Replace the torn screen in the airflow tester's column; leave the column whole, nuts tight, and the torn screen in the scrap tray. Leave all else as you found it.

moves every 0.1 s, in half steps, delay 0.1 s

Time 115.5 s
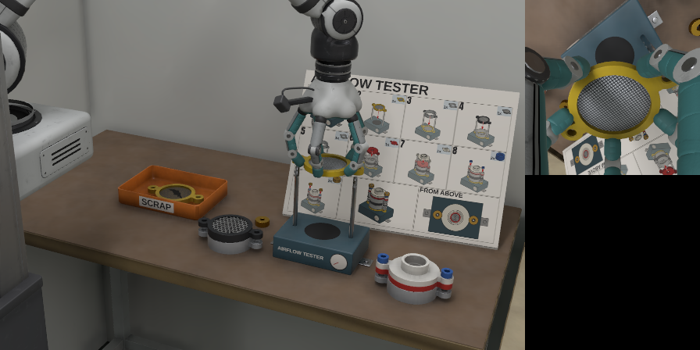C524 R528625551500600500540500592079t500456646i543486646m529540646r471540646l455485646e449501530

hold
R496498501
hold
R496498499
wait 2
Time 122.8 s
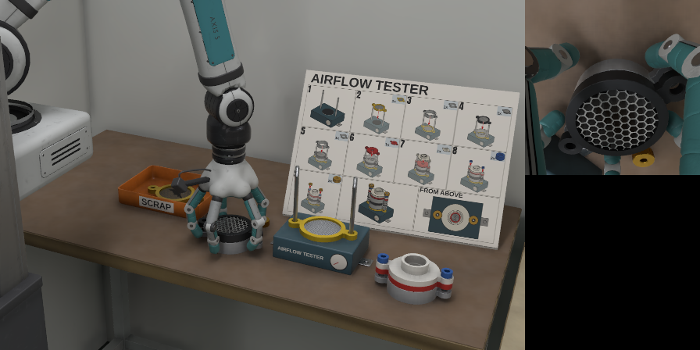C524 R485666558500600500540500592097t500444646i553483647m533546647r466546647l447482647e453508542

Rt500505500i495502500m497496500r503496500l505502500
Rt500505500i495502500m501500500r503496500l505502500
Rt500505500i495502500m501501500r503496500l505502500
Rt500505500i495502500r500500499l505502500
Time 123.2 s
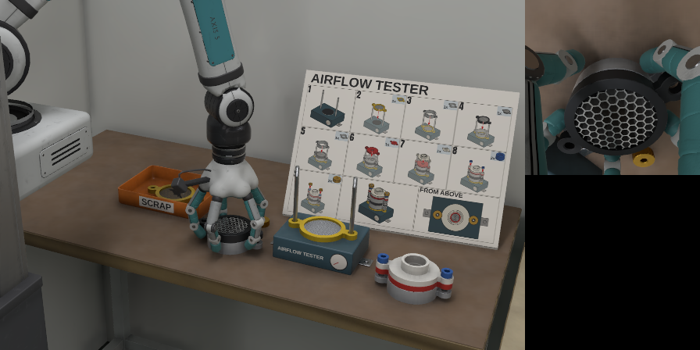C524 R485666558500600500540500592087t500450646i547485647m531542647r469542647l452485647e453508542

Rt500505500i499500500r500501500l505502500
Rt500505500l501500500
Rt500505500
Rt500503499i494502498m497496499r503495499l506501498
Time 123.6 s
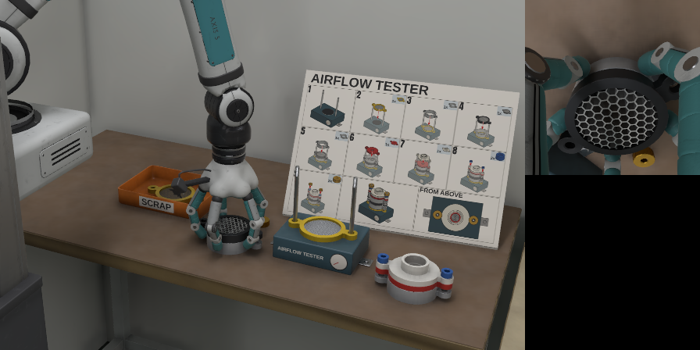C524 R485666558500600500540500592085t500456647i546485647m532544647r469543647l455486647e453508542

Rt500508498i486505497m491488498r509487497l514504496
Rt500513496i478507494m486481495r514480494l522507493
Rt500514495i478507493m486481495r514480494l522508493
Rm487482495
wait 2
R499482498
R499468498
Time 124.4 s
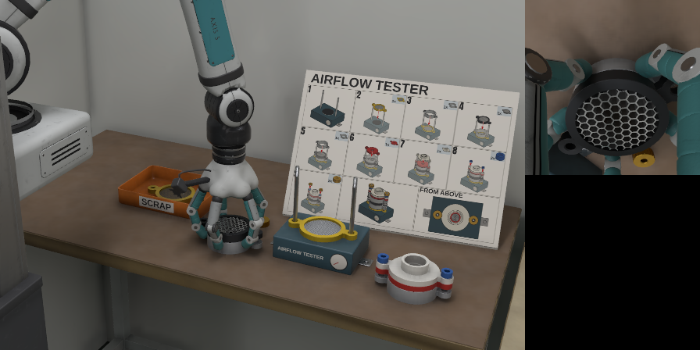C524 R485666558500600500540500592080t500459646i543485646m530541646r470541646l458486646e453508542

R497462499
R497466499
R499478498
Ri480508494l520509494
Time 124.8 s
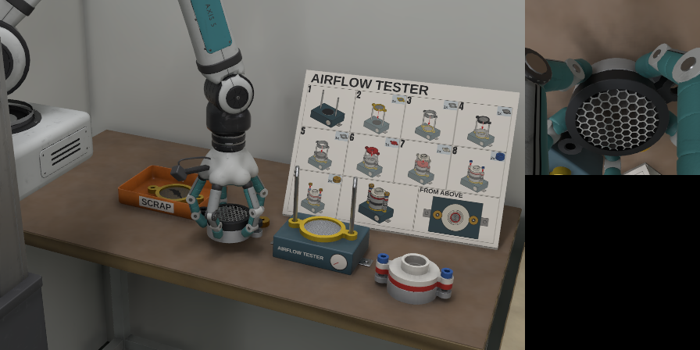C524 R485659558500600500540500592080t500459646i543485646m530541646r470541646l458486646e448503540

hold
hold
R498484501
R498466501
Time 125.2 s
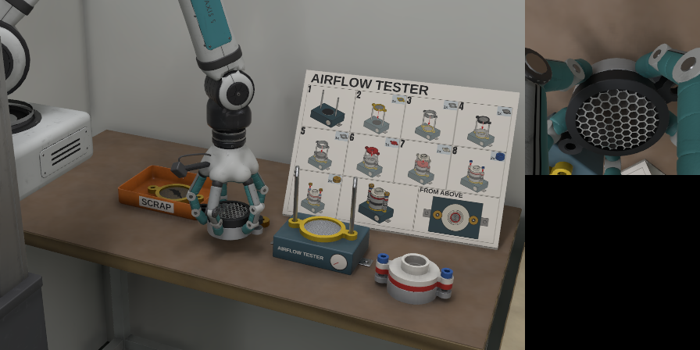C524 R485658558500600500540500592080t500459646i543486646m530542646r470541646l458486646e447502540

R499442498
R499424498
R499406498
R499396498
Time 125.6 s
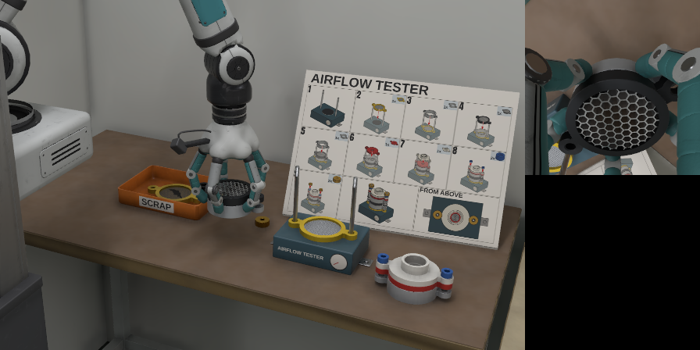C524 R485645558500600500540500592080t500459646i543486646m530542646r470541646l458486646e439496536

R511394496
R530402493
R557424492
R579448488
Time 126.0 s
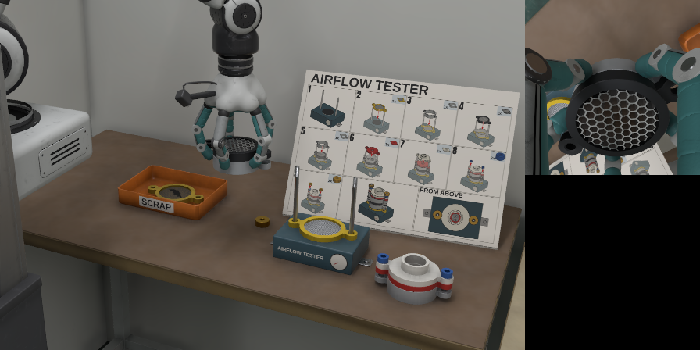C524 R489623557501600500540499592080t500459646i543486646m530542646r470541646l458486646e425488529

R596472484
R605488483
R605498483500502500500t500513496i480509494r513479494l520510494
R600500483
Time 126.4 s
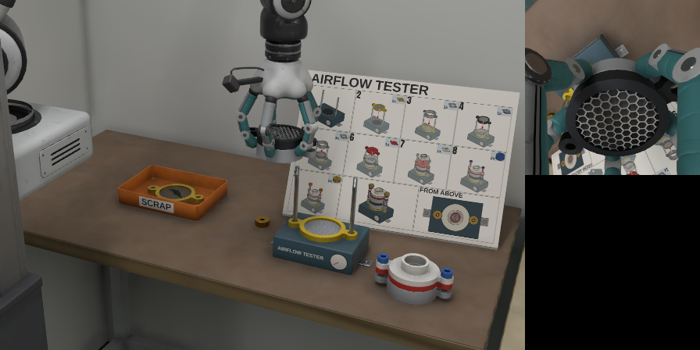C524 R510618554500600500540500592080t500459646i543486646m530542646r470541646l458486646e433491528

R582504485
R562508488
R536516493
R516520496
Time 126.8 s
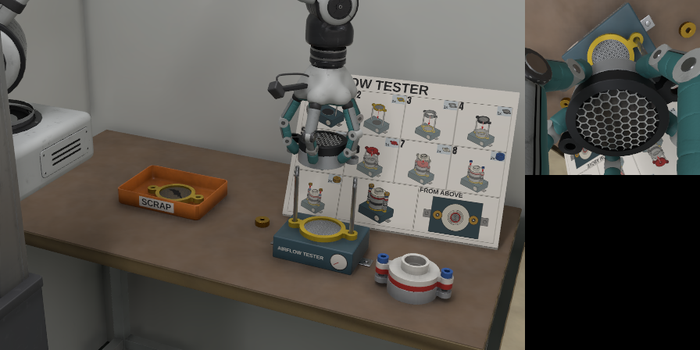C524 R527620551500600500540500591080t500459646i543486646m530542646r470541646l458486646e445498529

R502512499
R497502499
hold
hold
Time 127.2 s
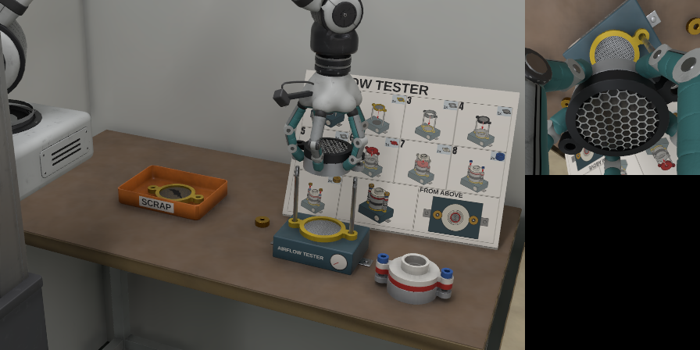C524 R528623551500600500540500592080t500459646i543486646m530542646r470541646l458486646e448500530

hold
hold
R496498499l519511493
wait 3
R497506499
R497516499
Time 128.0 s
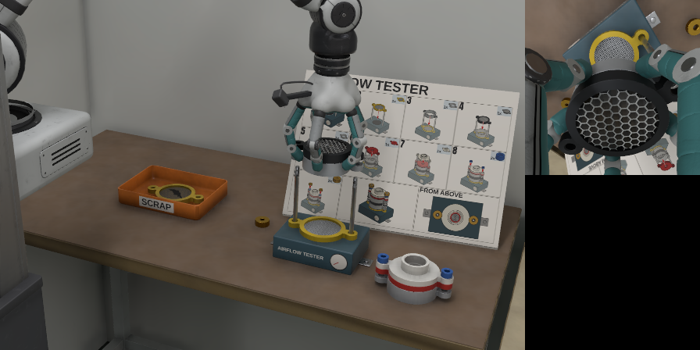C524 R527623551500600500540500591080t500459646i543486646m530542646r470541646l458486646e448500530

R497524499
R499526498
R499526498
R497526499
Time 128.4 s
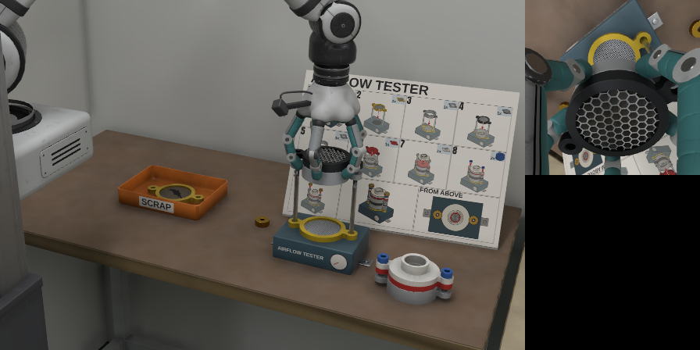C524 R527628551500600500540500591080t500459646i543486646m530542646r470541646l458486646e450502530

R497530499
R497538499
R497554499
R497568499
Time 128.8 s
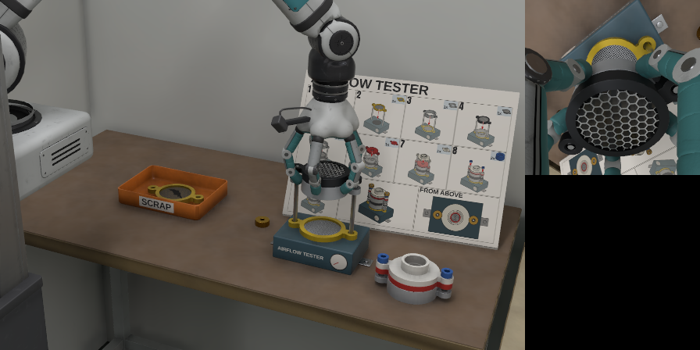C524 R527635551500600500540500591080t500459646i543486646m530542646r470541646l458486646e454505531

R497568499
R497556499
R497536499
R497520499
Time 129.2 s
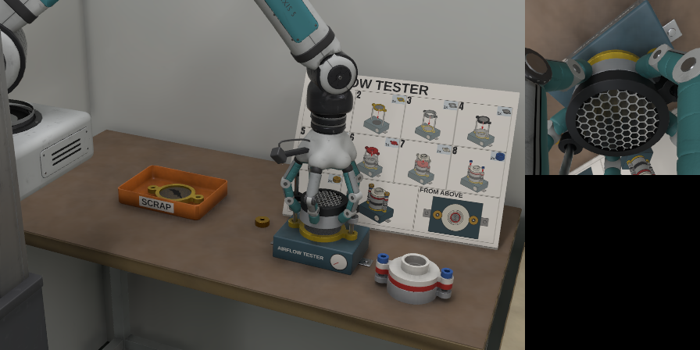C524 R527649551500600500540500591080t500459646i543486646m530542646r470541646l458486646e460512533

hold
R497500499
hold
R497500499t500510497i485506496m490486496r509485496l515508495
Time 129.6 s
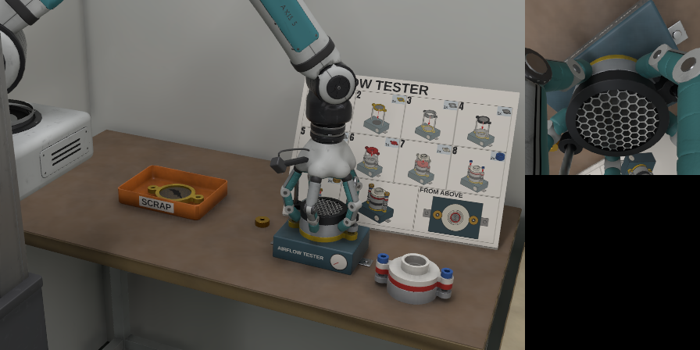C524 R527652551500600500540500591080t500459646i543486646m530542646r470542646l458486646e462513533

R497498499t500503499i495502499m496495499r503495499l505503499
Rt500499500i501500500m500500501r500500501l499500500
Rm501500500r500501500
Rt500499500m501500500
Rt500499500i501500500m500500499r500500499l499500500
Rt500497500i503499500m501502500r498502500l497499500
Rt500491500i507498500m504505500r496505500l492498500
Rt500487500i510497500m506508500r494508500l489497500
Rt500486500i511497500m507509500r493509500l489496500
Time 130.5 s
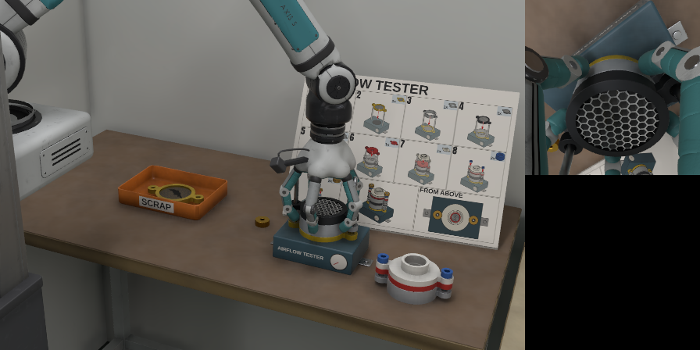C524 R527652551500600500540500591089t500454646i547485646m533545647r468545647l454485646e462513533

Rt500489500i509497500l491497500
Rm502503500r498503500
R497494499r500499500
R497480499m499499500
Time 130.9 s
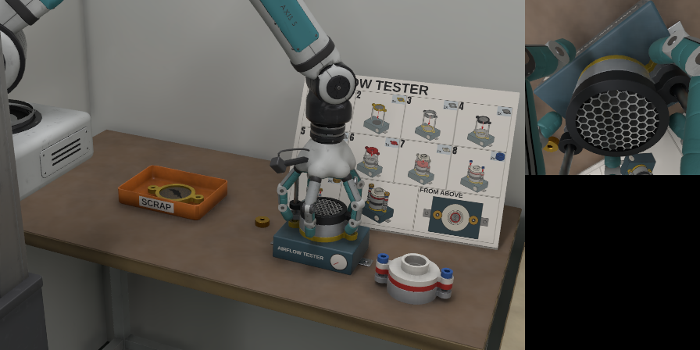C524 R527652551500600500540500591113t500439646i558481646m539553647r461553647l442481647e462513533

R497462499m499498500r501498500
R498436501m498497500r502498500
R498412501r502498500
R499396498
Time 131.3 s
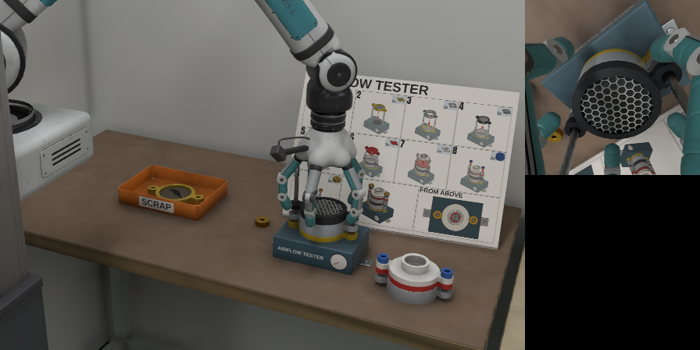C524 R527645551500600500540500591111t500438646i559481646m538552647r462552647l441481646e458509532

R499396498
R507410495
R521434492
R541472485
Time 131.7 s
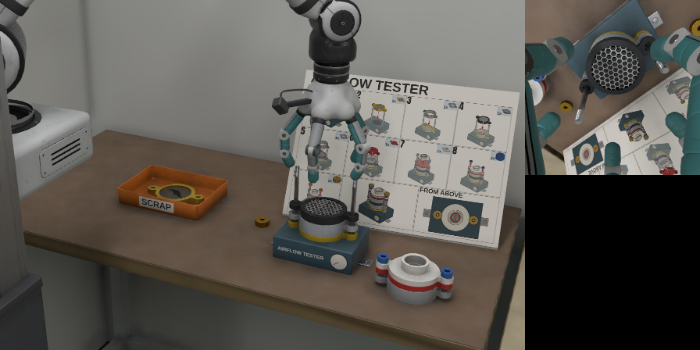C524 R528624551500600500540499591109t500438646i559481646m537551647r463550647l441481646e448501530

R559508481
R571538474
R577554466
R573562456
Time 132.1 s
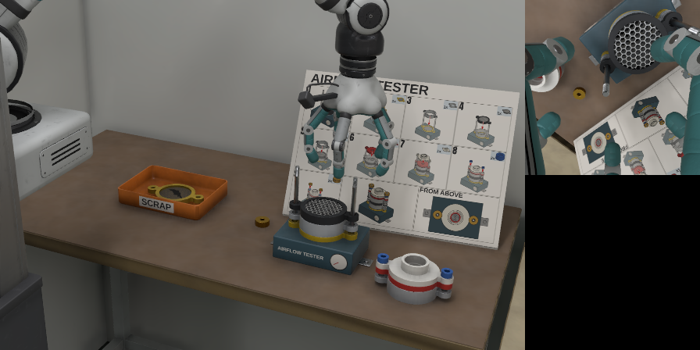C524 R540624547500600500540500592109t500438646i559481646m537551647r464550647l441481646e456506529

R566562446
R558560436
R551560430
R542556427499502498500
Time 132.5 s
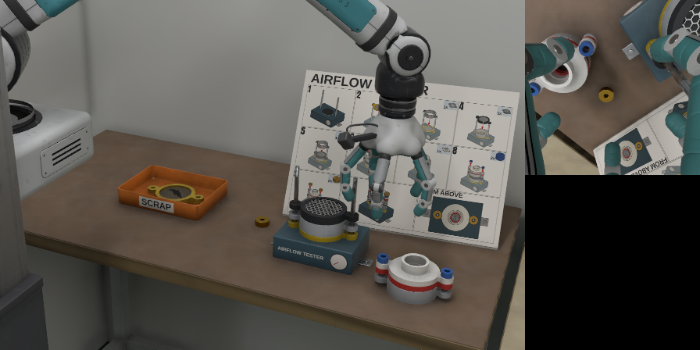C524 R555637536499600500540500592109t500438646i559481646m537551647r464550647l441481646e469520525

R535550432
R524536449
R514524467
R506510483
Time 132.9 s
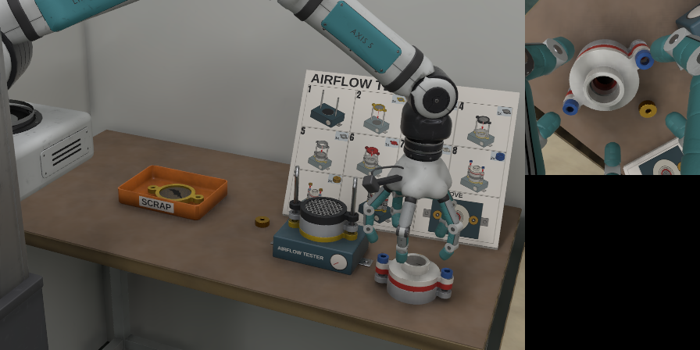C524 R563648522499600500541500591109t500438646i559481646m537551647r464550647l441481646e476532519

hold
hold
hold
R498514501
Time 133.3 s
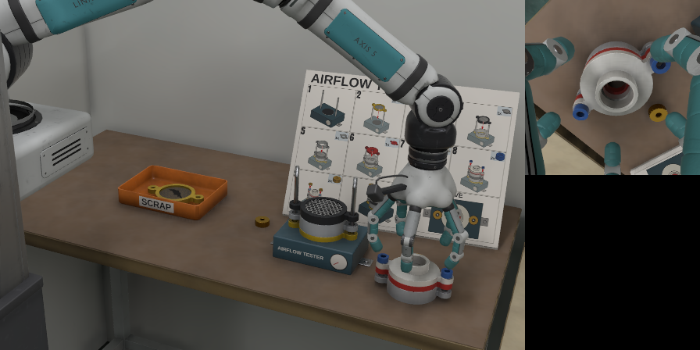C524 R564650520500600500541500591109t500438646i559481646m537551647r464550647l441481646e477533518

R498534501
R496556501
R498564501
R497554499
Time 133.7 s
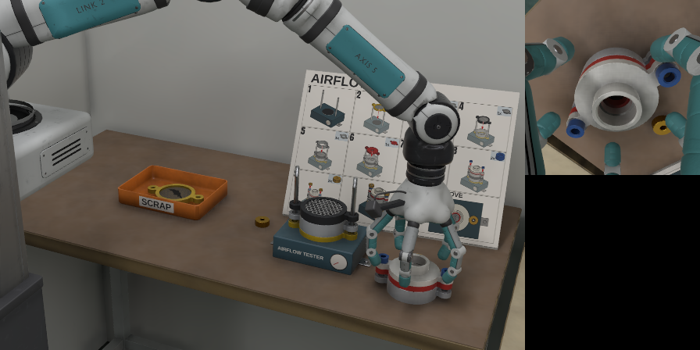C524 R564659520500600500541500591109t500438646i559481646m537551647r464550647l441481646e479537518

R497534499t500502500i498501500m499499500r501498500l502500500
R497516499t500505500i495502500m497496500r503496500l505501500
Rr503496500
R498498501t500505500i495502500m497496500r503496500l505502500
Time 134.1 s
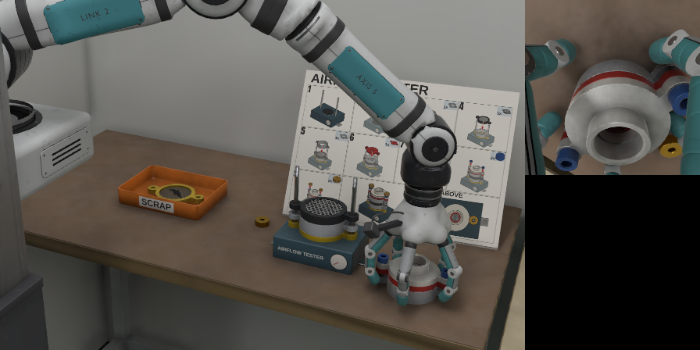C524 R564666520500600500541500591103t500441646i556482646m536549647r465548647l444481646e481543518

Rt500505500i495501500m497496500r503496500l505502500
Rt500505500i495501500m497496500r503496500l505502500
Rt500504500i495501500m497496500r503496500l505502500
Rt500505500i495502500m497496500r503496500l505502500
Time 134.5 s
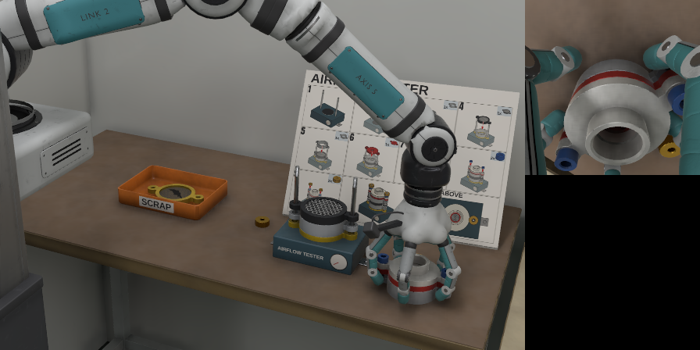C524 R564666520500600500541500591092t500447646i551483646m532544647r468544647l449483646e481543518

Ri496502500m497496500r500499500l505502500
Rt500504500i496502500m499500500r500501500l505501500
Rt500504500i495501500m500501500r500501500l505501500
Rt500504501i495501500l505501500
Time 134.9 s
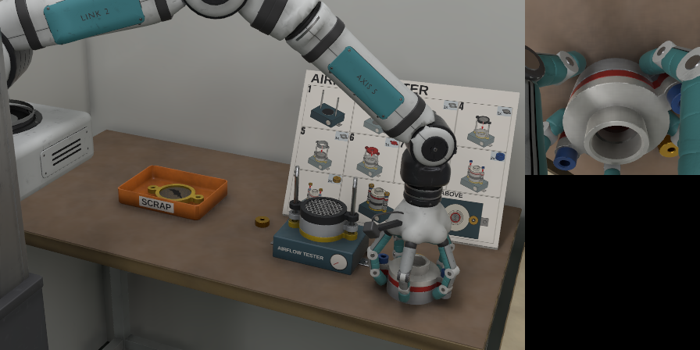C524 R564666520500600500541500591087t500452646i546485646m531543647r468543647l454485647e481543518

Rt500504500i495501500l499500500
Rt500504500i501500500l499500500
Rt500505500i501500500
hold
Rt500502499i496501499m498496499r502496499l504501499
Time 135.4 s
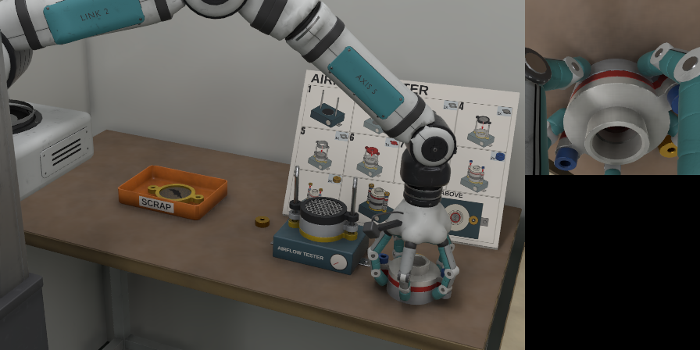C524 R564666520500600500541500591084t500458647i545486647m531543647r469544647l454485647e481543518

Rt500507498i487504497m492489498r508489498l513504497
Rt500513495i479507494m487482495r513482495l521507494
Rt500515495i479507493m486481494r514481494l521507493
Rm487482495r513481495
R497494499l520507494
R497482499i480508494
R497466499
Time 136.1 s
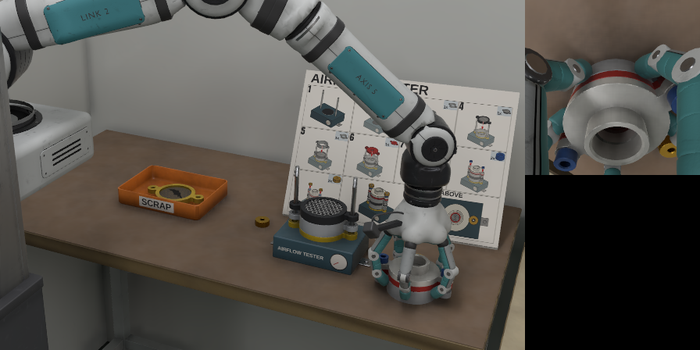C524 R564665520500600500541500591080t500459646i542486646m530541646r470542646l457486646e481543518

R497460499
R497464499
R500476500
hold
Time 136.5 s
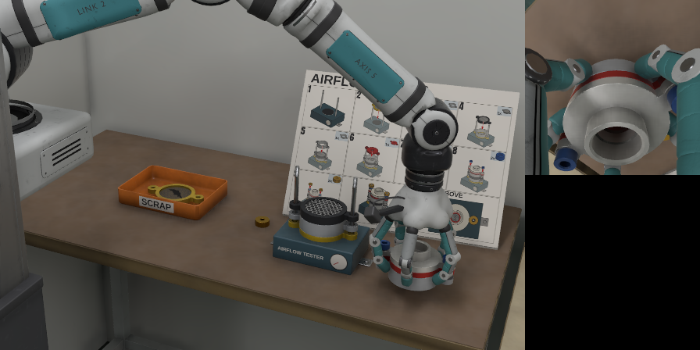C524 R564658520500600500541500591080t500459646i542486646m530541646r470542646l457486646e479538518

hold
R497496499
R497494499
R497484499
R497470499
